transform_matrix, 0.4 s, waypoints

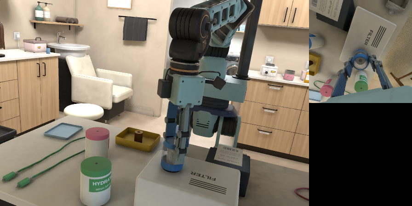R 697 23 1006, -1 0 -100, 79 61 -1, 52. Base. Camera 1230 146 1275, -91 -31 -28, -35 93 9
matrix: -0.614 0.789 -0.010 0.697 0.789 0.614 -0.002 0.023 0.005 -0.009 -1.000 1.006; gripper: 0.052
base: 0.000 0.000 0.000

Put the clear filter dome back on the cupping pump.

matrix: -0.266 0.964 -0.010 0.697 0.964 0.266 0.002 0.023 0.005 -0.009 -1.000 1.004; gripper: 0.043
